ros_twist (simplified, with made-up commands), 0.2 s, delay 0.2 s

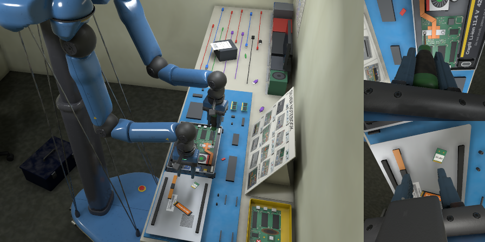R 437 -249 109, 0 0 -100, 100 -1 0, 44. L 512 -3 171, 0 0 -100, -98 22 0, 30. Base. Camera 624 -1194 1259, -15 73 -67, 98 20 -1

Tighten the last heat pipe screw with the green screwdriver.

right_twist: {linear: {x: 0.000, y: 0.000, z: 0.000}, angular: {x: 0.00, y: 0.00, z: 0.00}}
right_gripper: {position: 0.044}
left_twist: {linear: {x: 0.002, y: -0.002, z: -0.006}, angular: {x: -0.01, y: 0.00, z: -1.52}}
left_gripper: {position: 0.020}
cmd_vel: {linear: {x: 0.000, y: 0.000}, angular: {z: 0.00}}
